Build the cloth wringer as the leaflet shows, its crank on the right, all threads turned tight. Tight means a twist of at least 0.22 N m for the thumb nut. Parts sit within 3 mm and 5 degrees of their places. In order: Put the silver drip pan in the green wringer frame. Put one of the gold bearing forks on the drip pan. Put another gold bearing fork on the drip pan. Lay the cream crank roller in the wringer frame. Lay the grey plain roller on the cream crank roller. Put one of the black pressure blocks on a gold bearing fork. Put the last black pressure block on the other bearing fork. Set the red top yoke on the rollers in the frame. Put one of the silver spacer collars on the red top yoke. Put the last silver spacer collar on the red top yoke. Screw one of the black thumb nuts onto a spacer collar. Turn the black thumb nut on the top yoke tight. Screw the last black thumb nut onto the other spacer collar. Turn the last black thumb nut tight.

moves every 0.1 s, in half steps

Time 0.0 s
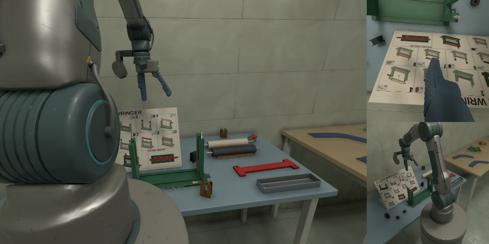C519 R458533427500600500400500508090e457424342

R501498497
R501502497
R499516498e500520504
R499534498e500538504
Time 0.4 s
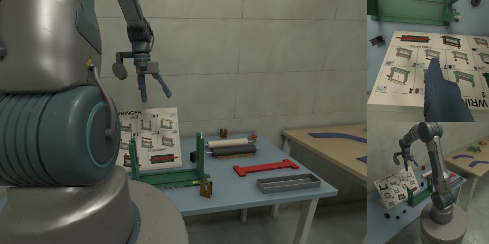C519 R458535427500600500400500508090e457425343

R501548497e501550506
R501550497e501548506
R501546497e501546506
R499542498e500546504
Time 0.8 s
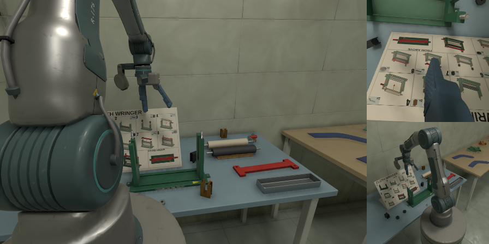C519 R458546427500600500400500508090e457435343

R499540498e500546504
R501536497e500544500
R501520497e501534497
hold
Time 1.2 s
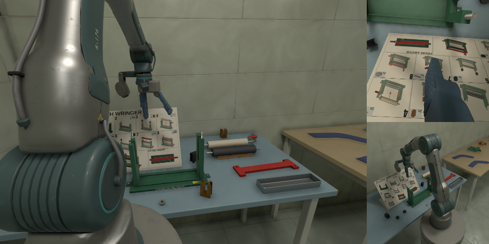C519 R458552427500600500400500508090e457443343

hold
hold
hold
R504500498500498500490
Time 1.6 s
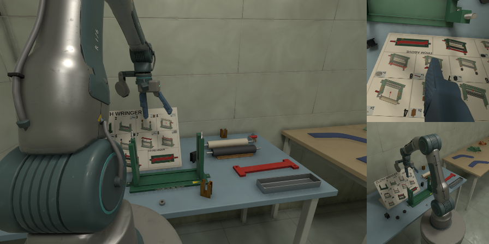C519 R458552427500600500400500508090e457443342

R528500497500492500500
R554502496500484500500
R585502493500474500500
R603504493500468500500
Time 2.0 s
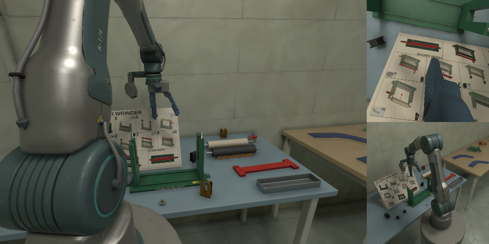C519 R468552426500600500400500497080e460444343

R613504494502466499500
R614504493502464499500
R613504492500464500500
R613506492499464498500
